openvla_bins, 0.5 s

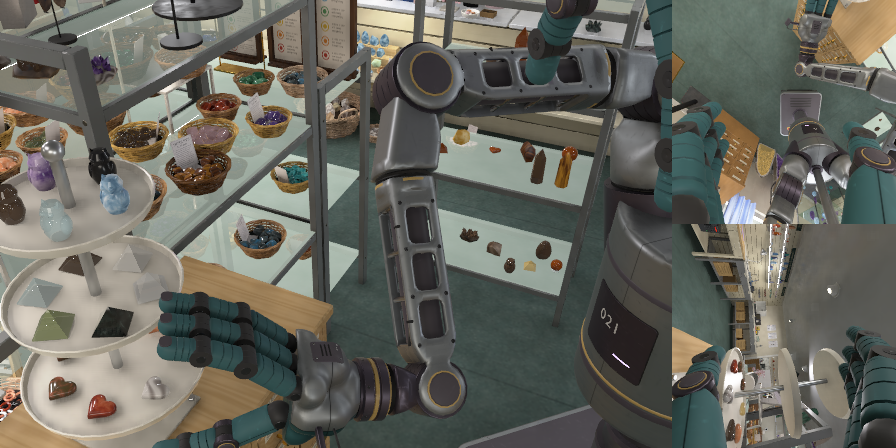R -200 211 811, -96 -5 -27, 19 -81 -55, 202, tips 0 -119 232, 37 117 235, 0 117 235, -37 117 235. L 252 -104 582, 1 81 58, -31 -55 77, 202, tips 0 120 232, 37 -117 234, 0 -117 234, -37 -117 234. Camera 889, -1 -81 -58

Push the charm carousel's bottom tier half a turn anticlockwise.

112 114 151 128 128 128 255 128 128 128 128 128 128 128 128 128 128 128 128 128 128 128 128 128 128 255 128 128 128 128 128 128 128 128 128 128 128 128
